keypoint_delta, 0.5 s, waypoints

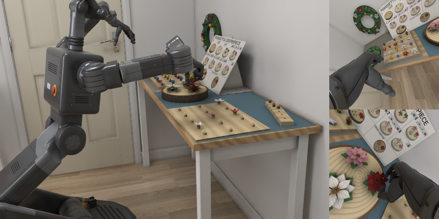R 130 413 1720, 4 99 -9, 86 2 51, 14, tips 17 26 107, 17 66 108, 6 44 67, -10 41 59, -22 40 54. L -243 237 2045, 0 100 0, -85 0 -52, 96, tips 15 12 123, 21 -106 124, 4 -106 125, -13 -107 122, -28 -104 102. Base. Camera 501, -2 30 95, 100 5 0

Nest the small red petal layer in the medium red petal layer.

R499512500505499502497499497t500501499i500497499m500500501r500500501l500500500 L500500500 B500500500
